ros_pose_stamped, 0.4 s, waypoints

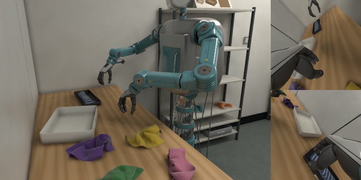R 450 -325 163, 2 0 -100, 93 37 2, 42, tips 15 18 124, 21 75 125, 4 75 125. L 452 131 112, 0 0 -100, -50 87 0, 33, tips 15 -23 124, 21 -71 126, 4 -71 125. Base. Camera 800 1097 532, -36 -89 -29, -92 38 -2
right_pose: {position: {x: 0.4505, y: -0.3248, z: 0.1626}, orientation: {x: 0.563, y: 0.826, z: 0.006, w: 0.006}}
right_gripper: {position: 0.0419}
right_thumb: {thumb_x: 0.0146, thumb_y: 0.0182, thumb_z: 0.1244}
right_index: {index_x: 0.0210, index_y: 0.0748, index_z: 0.1255}
right_middle: {middle_x: 0.0040, middle_y: 0.0753, middle_z: 0.1252}
left_pose: {position: {x: 0.4520, y: 0.1313, z: 0.1121}, orientation: {x: 0.257, y: -0.966, z: 0.000, w: 0.002}}
left_gripper: {position: 0.0334}
left_thumb: {thumb_x: 0.0147, thumb_y: -0.0227, thumb_z: 0.1244}
left_index: {index_x: 0.0210, index_y: -0.0711, index_z: 0.1255}
left_middle: {middle_x: 0.0042, middle_y: -0.0710, middle_z: 0.1253}
base: {forward: 0.0000, left: 0.0000, turn_left: 0.000}

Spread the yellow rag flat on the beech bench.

right_pose: {position: {x: 0.4241, y: -0.2818, z: 0.1728}, orientation: {x: 0.540, y: 0.842, z: 0.000, w: 0.000}}
right_gripper: {position: 0.0403}
right_thumb: {thumb_x: 0.0146, thumb_y: 0.0192, thumb_z: 0.1244}
right_index: {index_x: 0.0211, index_y: 0.0739, index_z: 0.1255}
right_middle: {middle_x: 0.0043, middle_y: 0.0750, middle_z: 0.1252}
left_pose: {position: {x: 0.4521, y: 0.1309, z: 0.1120}, orientation: {x: 0.257, y: -0.966, z: 0.000, w: 0.002}}
left_gripper: {position: 0.0336}
left_thumb: {thumb_x: 0.0149, thumb_y: -0.0232, thumb_z: 0.1244}
left_index: {index_x: 0.0210, index_y: -0.0712, index_z: 0.1255}
left_middle: {middle_x: 0.0042, middle_y: -0.0706, middle_z: 0.1253}
base: {forward: -0.0004, left: 0.0003, turn_left: 0.000}
